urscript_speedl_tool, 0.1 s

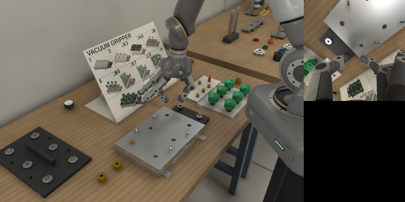R 85 607 920, -3 100 0, -99 -3 -13, 34, tips 0 -30 175, 30 122 159, 0 28 178, -30 122 159. Base. Camera 1510, 0 56 83, 100 0 0

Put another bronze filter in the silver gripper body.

speedl(in_tool([-0.196, -0.204, -0.002, 0.08, -0.02, 0.03]), a=5)
rq_move(197)
set_thumb([0.000, 0.000, 0.000])
set_index([0.000, 0.000, 0.000])
set_middle([0.000, 0.000, 0.000])
set_ring([0.000, 0.000, 0.000])
set_base([0.000, 0.000, 0.00])
